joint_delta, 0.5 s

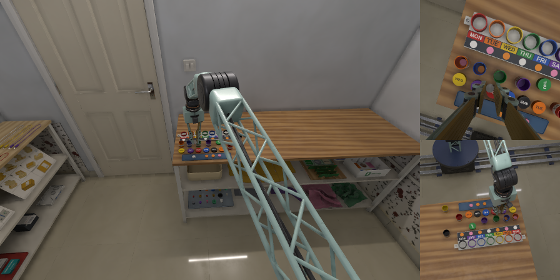R joints -13 72 47 0 62 2, 1062 241 79, -2 0 -100, 20 -98 0, 21. Torso joints 208. Camera 65 204 870, 78 -5 -62, -6 -100 0

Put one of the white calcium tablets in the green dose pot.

R514535424499532487496
